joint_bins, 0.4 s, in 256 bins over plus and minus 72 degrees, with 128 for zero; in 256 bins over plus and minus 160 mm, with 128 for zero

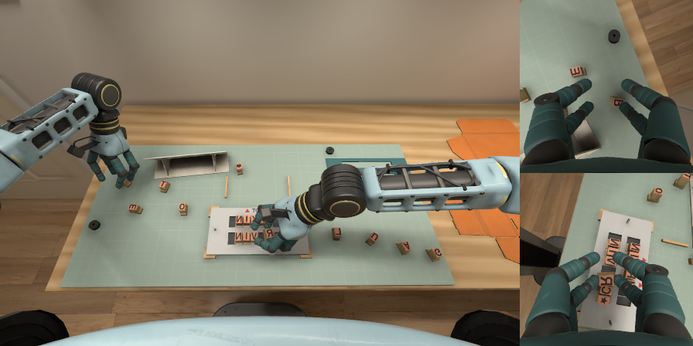R joints 74 48 -106 129 70 -42 68, 304 -9 896, -4 57 -82, 97 21 9, 16, tips 19 -16 131, 19 16 131, -19 17 132, -19 -17 131. L joints 60 48 -68 71 72 -107 -92, 457 375 888, -40 15 -91, 38 93 -1, 38, tips 19 27 131, 19 -27 131, -19 -26 131, -19 27 131. Torso joints 742. Base. Head 0 57. Camera 123 1 1429, 54 0 -84, 0 -100 0

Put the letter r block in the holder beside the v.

123 126 129 129 112 126 147 35 128 128 128 128 128 128 128 128 128 128 129 128 129 127 127 124 126 130 119 86 128 128 128 128 128 128 128 128 128 128 128 128 128 128 128 128 128 128
